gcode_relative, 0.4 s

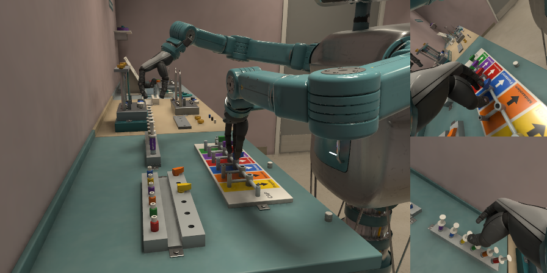R 631 -196 195, -2 24 -97, 100 10 0, 21, tips 15 22 124, 15 72 125, 6 44 74. L 411 19 71, 1 -3 -100, -9 100 -4, 27, tips 15 -25 124, 24 -67 124, 7 -68 125. Base. Camera 573 833 335, -10 -96 -26, -99 10 0

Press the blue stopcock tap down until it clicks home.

T1 G91 G1 X0.0 Y0.0 Z0.0 A0.0 B0.0 C0.0 S21.4
T2 G91 G1 X0.0 Y-0.8 Z3.4 A0.0 B0.0 C0.0 S28.4
T2 M100 (index) 0.0 -0.9 0.6
